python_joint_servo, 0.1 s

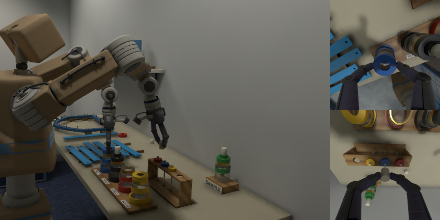R joints 129 21 -121 97 -65 16 75, 482 -211 191, 29 0 -96, 1 100 0, 15, tips 0 -16 144, 0 16 145. L joints 122 -7 -116 93 -58 28 -100, 356 32 115, 0 0 -100, -36 -93 0, 48, tips 0 32 145, 0 -32 146. Torso joints 486. Base. Camera -79 -1191 527, 49 85 -18, 87 -49 4
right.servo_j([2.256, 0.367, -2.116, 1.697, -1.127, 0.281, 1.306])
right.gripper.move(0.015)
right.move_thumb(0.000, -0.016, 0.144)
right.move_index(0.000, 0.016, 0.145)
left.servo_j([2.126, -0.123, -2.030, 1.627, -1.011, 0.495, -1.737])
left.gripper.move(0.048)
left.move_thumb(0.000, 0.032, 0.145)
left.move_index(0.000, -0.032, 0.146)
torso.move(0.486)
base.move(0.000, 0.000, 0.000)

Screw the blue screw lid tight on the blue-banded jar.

right.gripper.move(0.000)
right.move_thumb(0.000, 0.022, 0.121)
right.move_index(0.000, -0.037, 0.095)
left.servo_j([2.128, -0.122, -2.033, 1.629, -1.007, 0.496, -1.754])
left.gripper.move(0.032)
left.move_thumb(0.000, -0.014, 0.121)
left.move_index(0.000, 0.029, 0.106)
